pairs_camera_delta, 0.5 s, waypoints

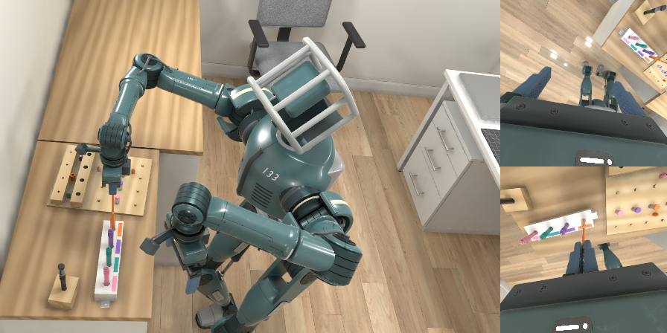R -381 62 1498, -19 67 72, -7 -74 67, 4. L -145 205 1126, -19 66 72, -42 -72 55, 110. Base. Camera 1428, 19 -67 -72

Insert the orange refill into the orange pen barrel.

R: position x=-16 y=+58 z=+63 rotation rx=+0.1 ry=+0.1 rz=+0.0 grip=-4 | L: position x=+0 y=+0 z=+0 | base forward=+0 left=+0 turn_left=+0.0
